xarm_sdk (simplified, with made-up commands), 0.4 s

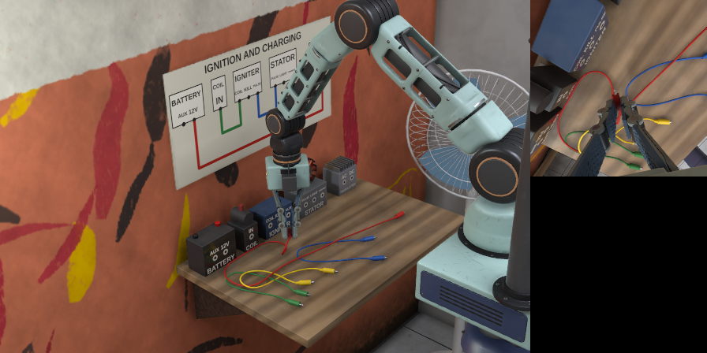R 545 13 73, 0 0 -100, -67 -74 0, 10. Base. Camera -481 1093 986, 63 -62 -46, -72 -70 -5
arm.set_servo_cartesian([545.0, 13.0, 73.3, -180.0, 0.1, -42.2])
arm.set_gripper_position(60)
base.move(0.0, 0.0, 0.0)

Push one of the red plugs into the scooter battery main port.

arm.set_servo_cartesian([541.0, 114.4, 59.2, -179.7, 0.0, -9.2])
arm.set_gripper_position(0)
